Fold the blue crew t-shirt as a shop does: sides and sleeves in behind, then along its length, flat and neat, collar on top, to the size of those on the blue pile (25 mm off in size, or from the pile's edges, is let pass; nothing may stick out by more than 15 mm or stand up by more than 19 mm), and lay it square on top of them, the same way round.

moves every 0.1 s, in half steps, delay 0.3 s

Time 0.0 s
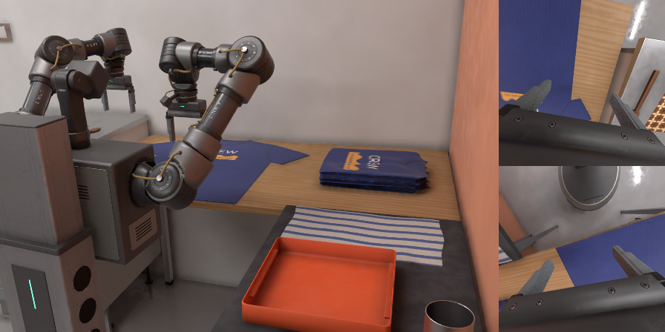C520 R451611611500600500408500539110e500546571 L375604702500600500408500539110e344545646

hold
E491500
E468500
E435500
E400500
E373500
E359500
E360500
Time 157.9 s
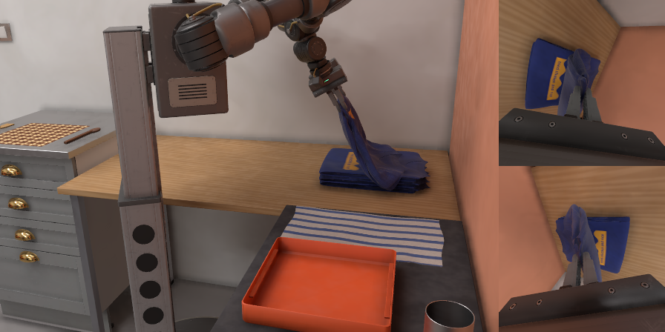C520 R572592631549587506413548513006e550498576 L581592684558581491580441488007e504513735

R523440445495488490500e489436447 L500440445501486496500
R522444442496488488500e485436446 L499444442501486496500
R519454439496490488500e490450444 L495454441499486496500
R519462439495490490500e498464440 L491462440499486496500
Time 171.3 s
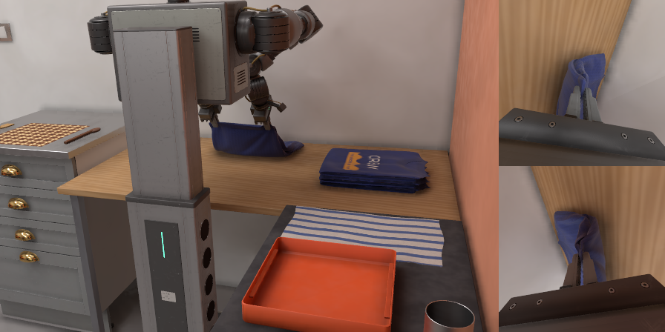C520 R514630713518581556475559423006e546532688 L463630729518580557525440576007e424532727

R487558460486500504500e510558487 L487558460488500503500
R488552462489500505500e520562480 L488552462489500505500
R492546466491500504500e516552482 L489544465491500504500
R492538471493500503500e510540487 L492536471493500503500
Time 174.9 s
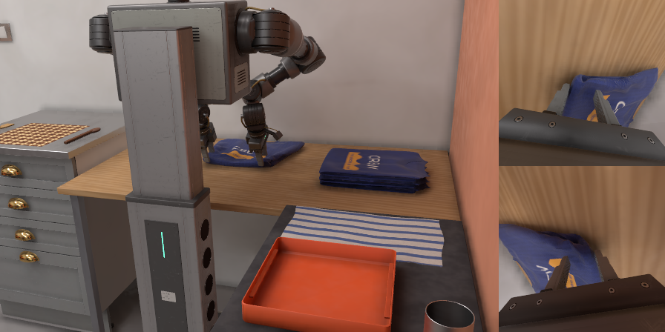C520 R507653693513591540472542414046e548556683 L456654710513591540528458586046e419556726

R509446511492510506500 L498446516488490499500
R516448517492512508500 L497450523488488499500e471442519
R522460521493514510500 L499460527488486499500e466454517
R533472525493514510500 L496470537489486496500e450468515
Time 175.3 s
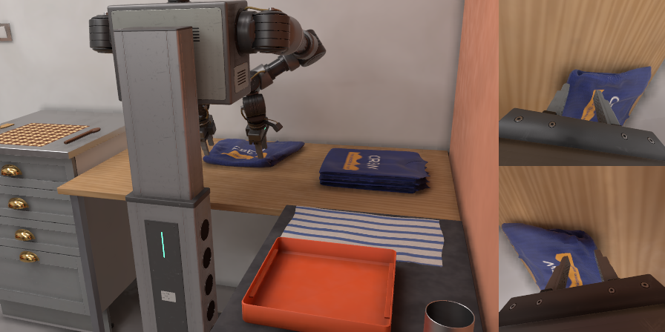C520 R508646693512592537470539413046e549550684 L456646710513592537527461588046e418550727

R544478531494514511500 L494476546489486496500
R550480539494514511500 L491480554489486494500
R556482543494516511500 L489484559489484494500
R559484546496516511500e559478461 L489486566490484493500
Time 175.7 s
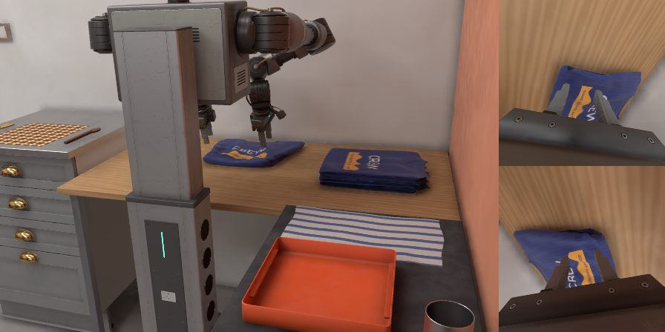C520 R512637697510595531459532415046e558541682 L455637716511595531517468593046e410541731

R560488548499516512500e551480462 L490488568490484493500
R557492549499516512500e540490467 L494492566492484492500
R548498549496516511500 L499496562492484492500
R541500550498516510500 L501500558492484492500
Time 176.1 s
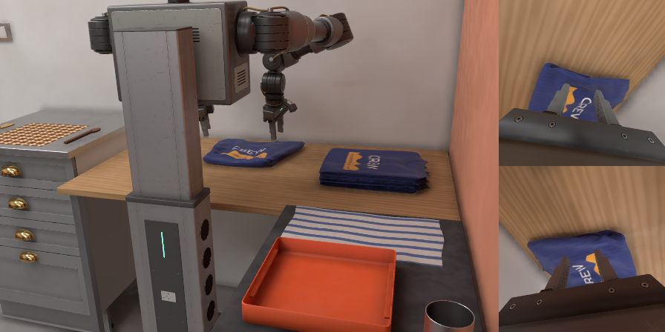C520 R523634706505596527448525419046e572537673 L453634728512596525506475597046e397537733

R539502549499516512500 L503502557492484492500
R537504549499516512500 L503506557492484492500
R537508549500518511500 L505508557493482490500
R534510548500516509500 L506510554494484492500e497510499
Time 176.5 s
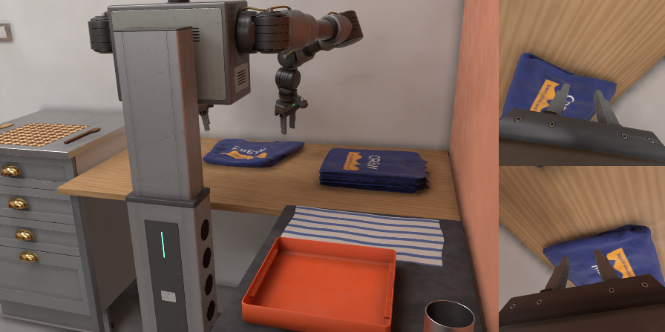C520 R534633716501597524437519425046e578536668 L453633741514597520493481598046e389537733

R530512544501514508500 L506512550495486493500e506508499
R524512540501512506500 L506510543497488493500e509506500
R519512533501510506500 L506510534498490495500e506508499
R514506527501508506500 L506508528498492496500e508510499
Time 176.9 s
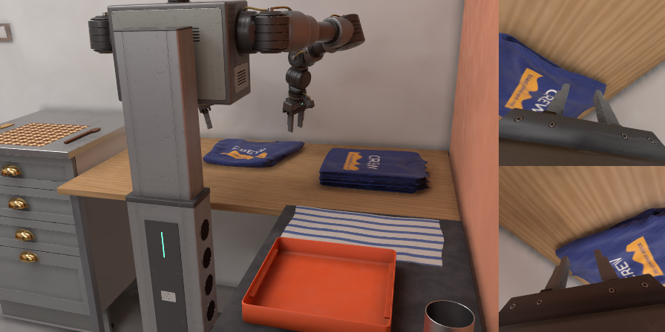C520 R542634726496597524427513433046e579538667 L454635753518597517480487597046e387539733

R509506520502506504500 L504508520498494496500
R506504515 L502504514
R502504505500502500500 L501502506
hold
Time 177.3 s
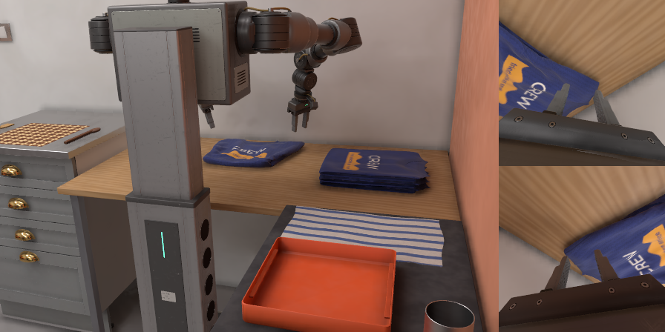C520 R546637734492597524422509438046e577541669 L455637761520597516473490596046e389541733

hold
hold
R501502502501504502494 L502502504499496498494
R503504507502508504500 L503506507498490496500
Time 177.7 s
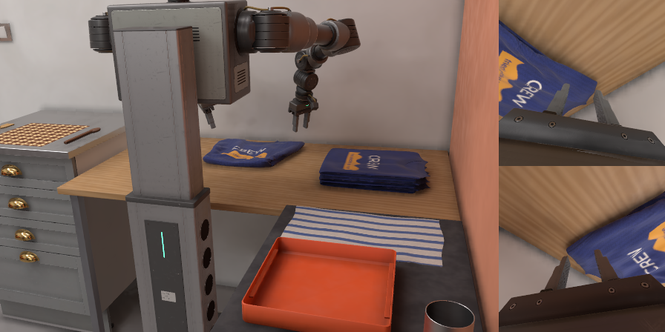C520 R547637736492597524421509440046e576542669 L455637763521597516471491595046e390542733

R504508514502514505500 L504510514498486495500
R505512517503518507500 L506512519499482494500
R505516517503520507500 L509516520499480492500
R508516518502522510500 L509518520497478493500
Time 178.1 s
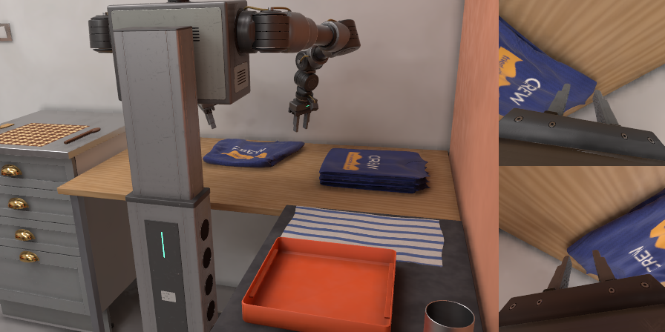C520 R547638737492596525418508443040e576542669 L456638764522596516467492594040e390543733

R507518521502522510500 L508518523497478493500
R507522521504522509500 L510520522498478490500
R507522521504522509500 L508524523498476490500
R508524518503522507500 L508526523499476492500
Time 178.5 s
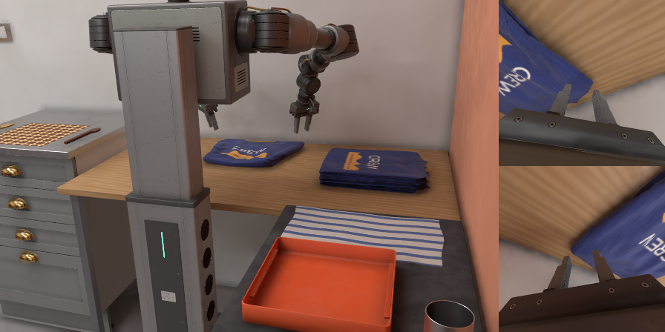C520 R549642741489595529409503458040e575548669 L458642769524595518451496587040e391548732

R507526521503522507500 L510526522499478492500
R507528521504522509500e487524506 L508528523499478492500
R509528520504522509500 L508528523499478492500
R507528516501520508500 L506528519499480492500
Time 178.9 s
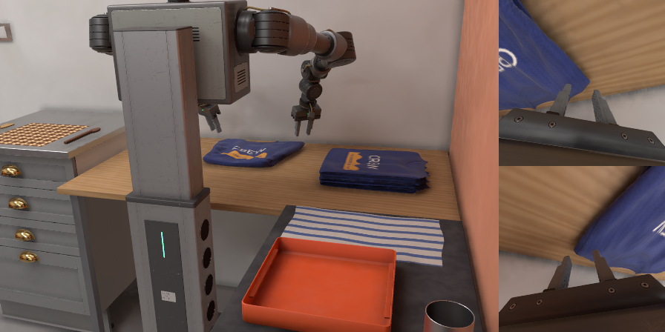C520 R550647745489594533404498473040e573553669 L460647773527594520437501578040e393554731

R506522513502516505500 L506522515499484494500
R504514509502512504500 L505516511498490496500
R502508504 L502506505499494498500
hold
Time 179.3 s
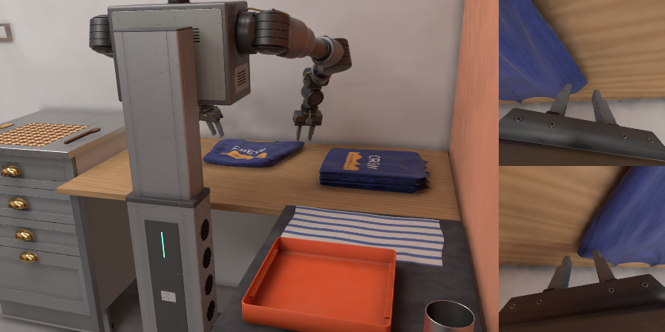C520 R552652749488593535401493486040e570557670 L461652777529593523428506569040e395558729

hold
hold
L500500500
R500500500 L500502500
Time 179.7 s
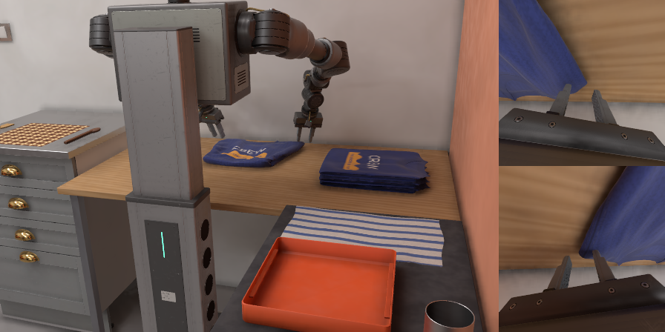C520 R552654750488592536401491490040e569559670 L461654778529593524425507566040e397560729

R500510500 L500512500
R500522500 L500522500
R500528500 L502526499
R500526500 L502524499
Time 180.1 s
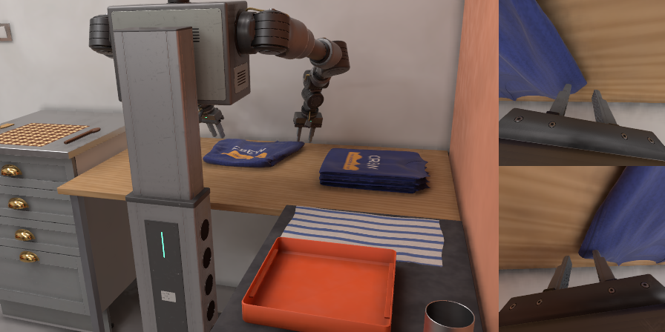C520 R552654750488592536401492489040e569560671 L461655778529593524425507566040e397561728

R500518500 L500518500
R499512498 L497514499
R499508498 L500506500
R500506500500500500495 L500504500500500500495
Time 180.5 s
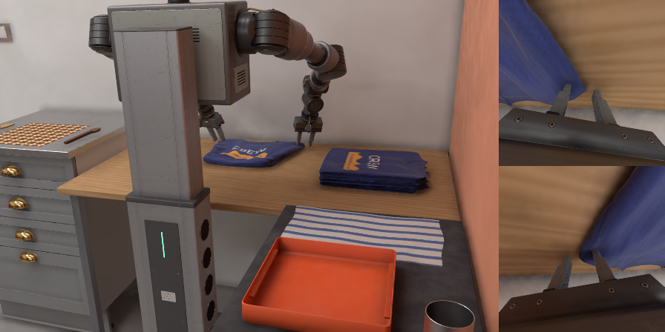C520 R552659750488592536401491489040e566562671 L462659778529593523425507566040e399564727

R498504501 L502502499e504496500
R496502500500500500490 L503502497500500500490e503494501
R496500500 L503502497
R496500500500500500495 L505502496500500500495
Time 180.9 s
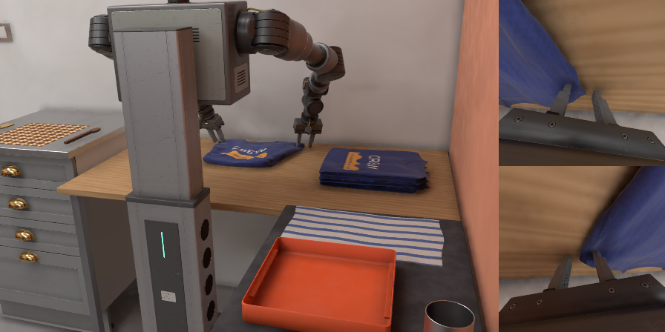C520 R552660750488592537401491489035e565564671 L462661778530593523425507566036e400565727

R493500499 L505502496
R493502499500500500492 L505502496500500500492
R494502501 L507502495
R496500500500500500496 L505502496500500500497
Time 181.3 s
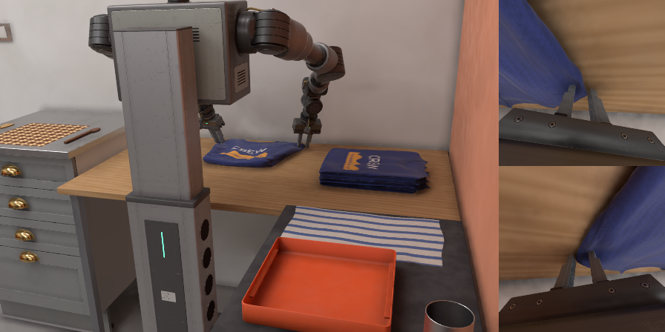C520 R551660750488592537401491489025e565564671 L462660778530592524425507566025e401564727

R494500501 L505502496
R496500500500500500493 L505502496500500500493
R494500501 L507502495
R496500500 L505502496500500500495
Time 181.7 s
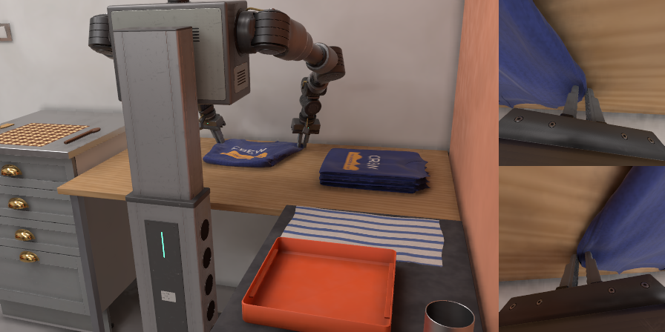C520 R549660749488592537401491489014e565564671 L463660777530592524425507566014e401564727

R494502501
hold
L502502499
hold
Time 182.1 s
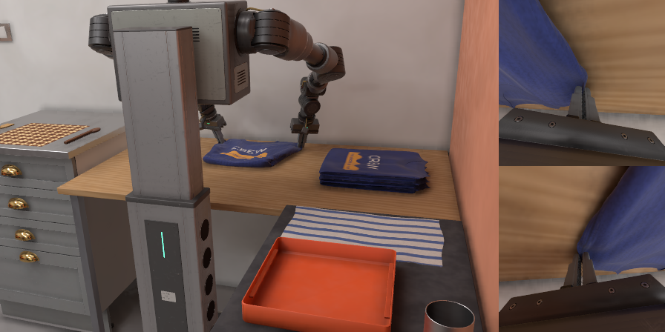C520 R548660749488592537401491489005e565564671 L464660776530592524425507566003e401564727

hold
R500496500499500498500 L501498497501502502500
R500492500 L501492497499502503500
R497488499498498496500 L501486497499504503500
R498484496498494496495 L499482498500504504500
R498478495498492495500 L498478495500506504500
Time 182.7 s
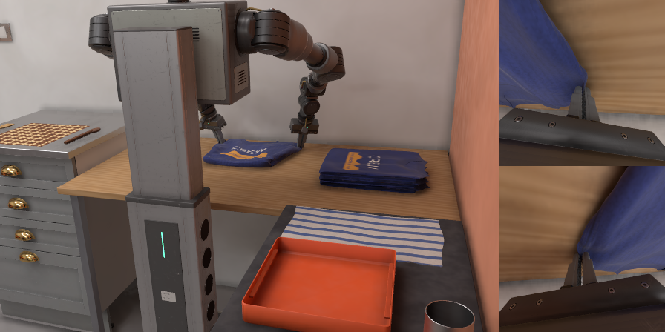C520 R548660749488592536401492489005e565564671 L464660776530592524426507567003e401564727

R499474492497492493500 L497474493501510506500
R494472492497488493500 L499470492501512506500
R495472489497484493500 L496470491501514508500
R496470486496482491500e508466508 L495470489501518508500
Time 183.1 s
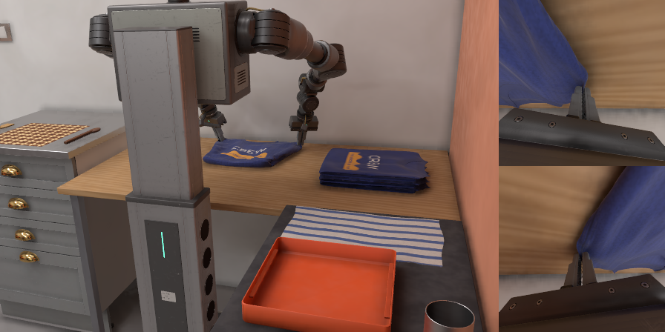C520 R548656749490593535401494486003e567561671 L464657775528593522427505569003e400561728

R495470483496480491500 L495470485500522511500
R493470484496478491500 L495470483502522510500
R494472481496476491500 L494474481502524510500
R494474481496476491500 L494476481502524510500
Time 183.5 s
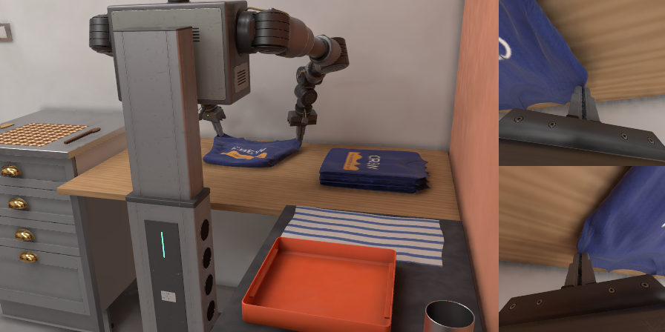C520 R547651746492594532403500476003e569555672 L463651773525595521435501576003e399556730

R493476479496478491500 L494476481502522510500e501468506
R492480477496478491500 L493478479505522511500
R492480477497480488500 L491480475505522511500
R491482475497478488500 L491480474505522511500
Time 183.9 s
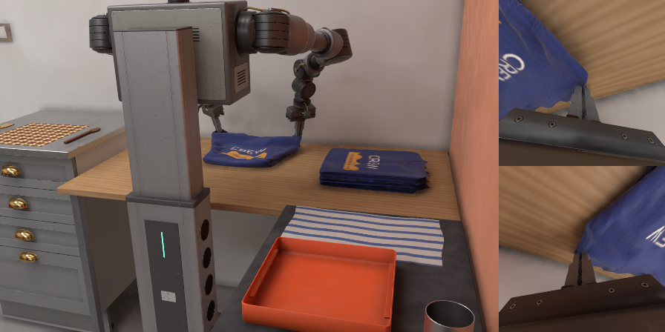C520 R545645743493596528408505460003e571549672 L462645769522596518449496586003e398551731

R491482474497478488500 L491480474502522510500
R492484473498480490500 L491484475502520510500
R491486475498482490500 L493488475504518509500
R493488479499484492500 L494490476506516508500
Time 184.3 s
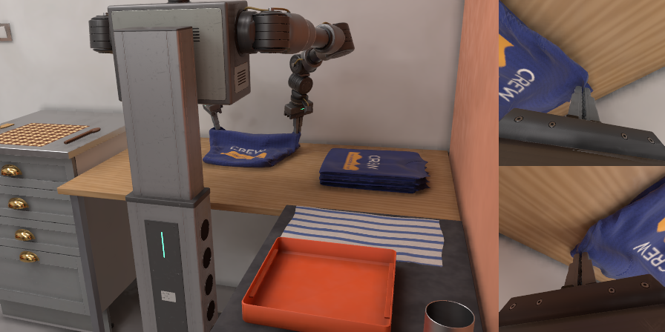C520 R544641738497597525416511447003e572544672 L461641765517597518463489592003e398545732

R494492481499486494500 L494492481503514507500
R495494485499490494500e504486498 L494494485502510504500
R498496490498492496500e499486503 L495494489502508504500
R498498495
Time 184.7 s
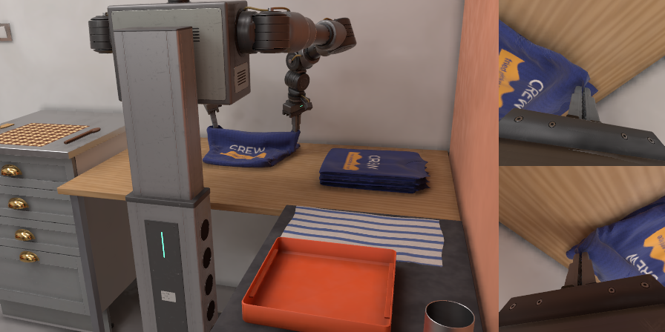C520 R542638733500597524425516436003e573541672 L459638760514597519477484596003e397541733

hold
L502500499
hold
hold
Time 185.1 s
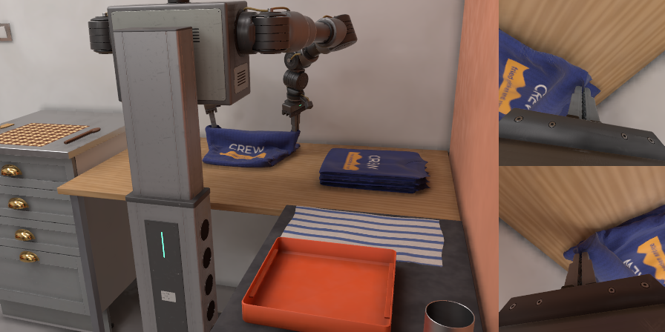C520 R541637730501597523429517431003e573539672 L458637757512597520483483597003e397540733

hold
R498498501
hold
hold
hold
